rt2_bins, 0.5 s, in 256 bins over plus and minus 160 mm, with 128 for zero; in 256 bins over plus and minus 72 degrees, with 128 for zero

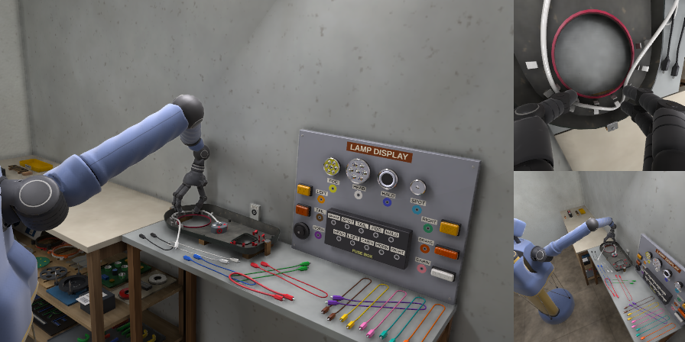R 727 -693 72, -12 24 -97, -44 86 26, 77, tips 0 -50 177, 15 49 178, -15 50 179. Base. Camera -1272 -596 832, 94 -19 -28, -19 -98 4

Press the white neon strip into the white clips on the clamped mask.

0 131 127 122 128 128 128 122 128 128 128 128 128 128 128 128 128 128 128 128
